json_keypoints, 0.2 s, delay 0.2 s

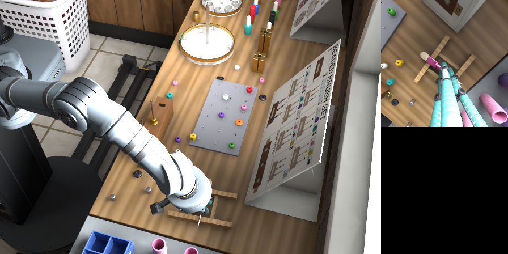R 679 -129 25, 14 32 -94, 99 -12 10, 13. Base. Camera 846 -713 1122, -20 59 -78, 96 29 -2
{"arm": {"points": [662.3, -167.3, 137.0, 662.8, -126.5, 22.9, 695.1, -130.5, 26.3]}, "base": [0.0, 0.0, 0.000]}

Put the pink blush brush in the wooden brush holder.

{"arm": {"points": [653.1, -146.5, 173.1, 660.2, -115.5, 56.9, 679.9, -117.9, 59.2]}}
